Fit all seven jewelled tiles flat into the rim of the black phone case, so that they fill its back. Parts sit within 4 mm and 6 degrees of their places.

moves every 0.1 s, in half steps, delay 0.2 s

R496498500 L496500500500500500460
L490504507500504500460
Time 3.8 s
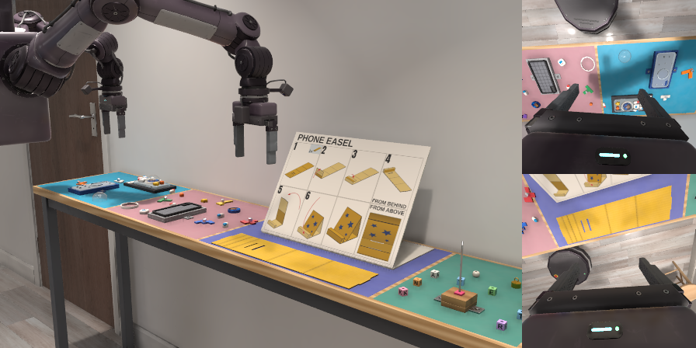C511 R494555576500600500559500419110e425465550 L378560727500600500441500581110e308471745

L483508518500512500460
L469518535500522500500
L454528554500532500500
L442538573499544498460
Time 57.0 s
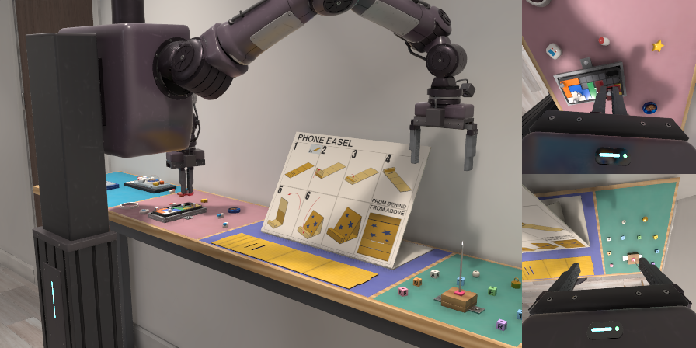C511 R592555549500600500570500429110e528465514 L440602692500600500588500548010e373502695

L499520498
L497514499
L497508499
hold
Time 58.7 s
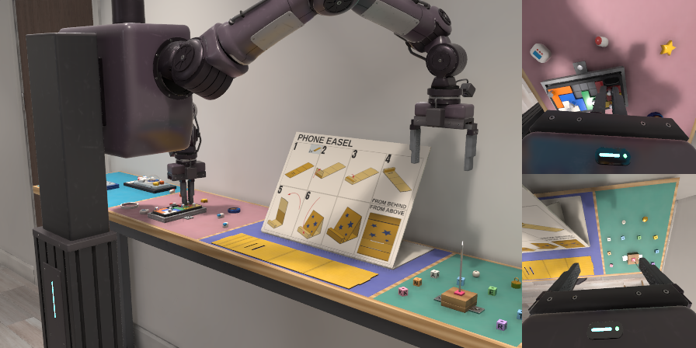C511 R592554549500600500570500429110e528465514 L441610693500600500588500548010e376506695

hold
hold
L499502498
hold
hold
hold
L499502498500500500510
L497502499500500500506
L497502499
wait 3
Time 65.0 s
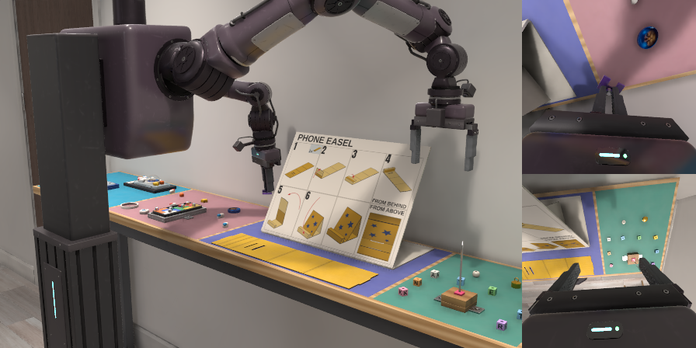C511 R592555549500600500570500429110e527465514 L504597682510599504467500595010e425509687

L450500500500574500500
L450500500500574500500
L448498501500574500500
L448498501500574500500e471480509
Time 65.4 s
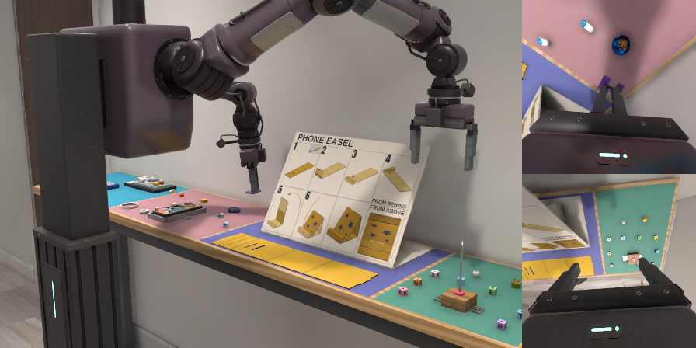C511 R592555549500600500570500429110e527465514 L493597682511599498523500597010e415506692

L448500501500574500500e474480507
L449500503500574500500e476482506
L449498503500572500500e476480506
L449498503500572500500
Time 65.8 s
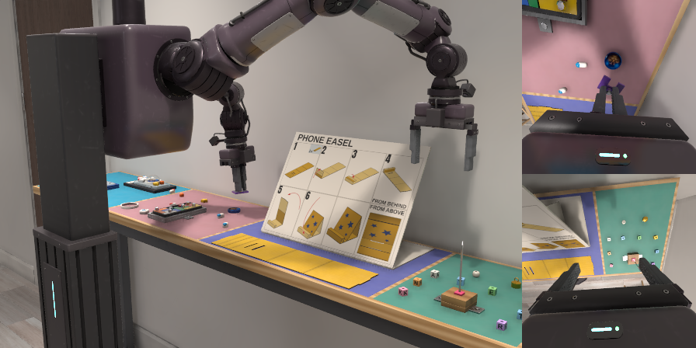C511 R592555549500600500570500429110e527465514 L482598682508599493572499569010e407502695

L447500504500574500500
L447500504500574500500
L447498504500574500500
L447498504500574500500
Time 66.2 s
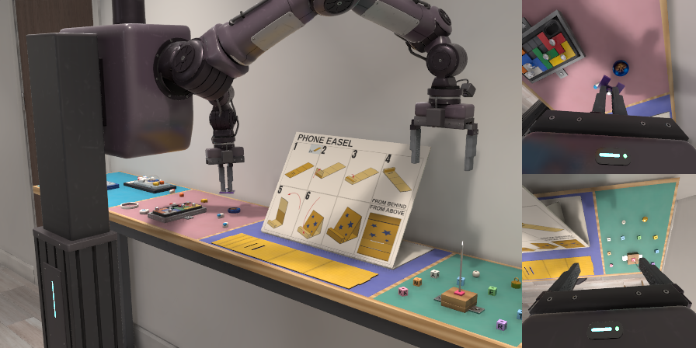C511 R592555549500600500570500429110e527465514 L471598683503599490598499519010e401498696

L447500504500574500500e484480500
L448500505500574500500e486478499
L450498504500574500500e486482499
L447498504500574500500e481484499
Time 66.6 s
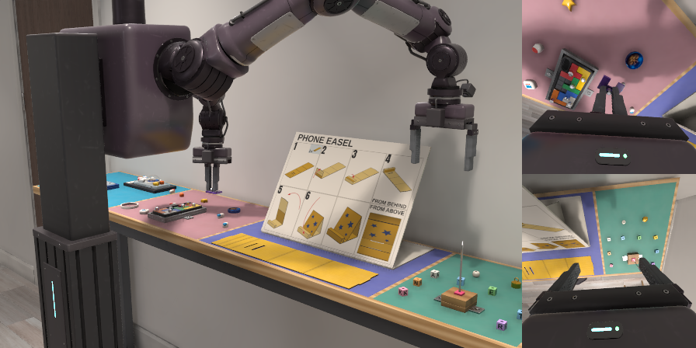C511 R592555549500600500570500429110e527465514 L459598684497599490593499463010e396494696

L447500504500574500500
L448500505500574500500e469504501
L448500505500574500500e466508500
L448500505500574500500e465498498
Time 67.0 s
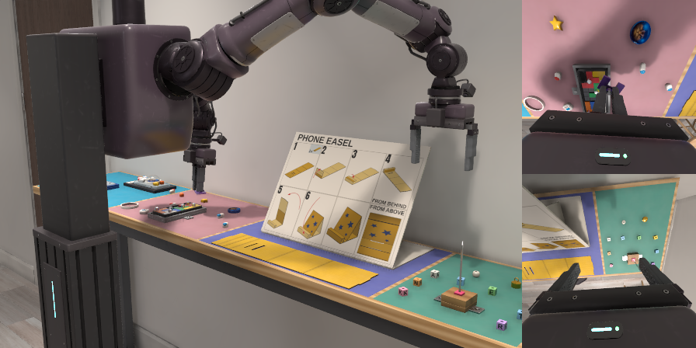C511 R592555549500600500570500429110e527465514 L448598685492599493558499418010e390491696

L451498506500572500500
L454500504500570500500e458510498
L459506504500562500500
L465512503500550500500e469516497
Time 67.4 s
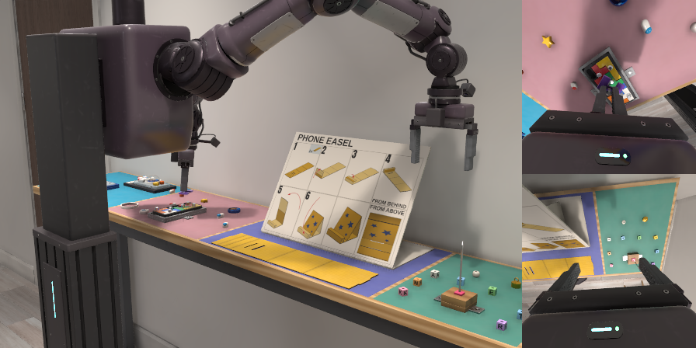C511 R592554549500600500570500429110e527465514 L438597686490599499504499400010e382491695

L476524502500534500500e481526499
L487534500500518500500
L496534500
L497530499500502500500e506526503
